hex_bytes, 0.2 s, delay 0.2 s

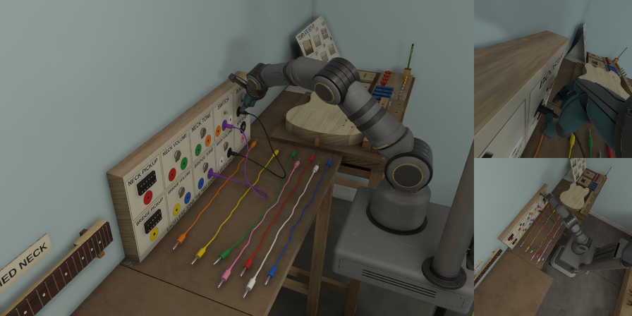R 13 624 1293, -45 88 14, 45 9 89, 15, tips 12 20 91, 14 57 91, 5 38 55. Base. Camera 797, -1 53 84, 100 2 0

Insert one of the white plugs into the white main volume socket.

7CF7FD7747C4728711CEE80C8097FC8008008008007FD80E800800800
